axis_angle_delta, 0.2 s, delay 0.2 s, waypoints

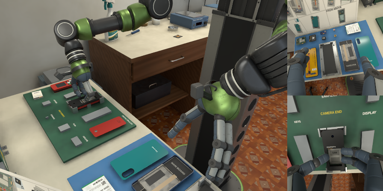R 471 -240 36, 0 4 -100, -1 -100 -4, 25, tips 0 -21 128, 12 21 130, -12 21 130. L 449 231 153, 57 2 -82, -25 -95 -19, 126, tips 0 75 145, 12 -74 147, -12 -74 147. Base. Camera 729 405 491, -54 -64 -55, -78 63 3

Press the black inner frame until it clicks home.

right position: 0.0 0.0 -0.1; gripper: 2.6; thumb: 0.0 -0.1 0.1; index: 0.0 0.1 0.1; middle: 0.0 0.1 0.1
left position: 0.0 0.0 0.0
base: 0.0 0.0 0.0
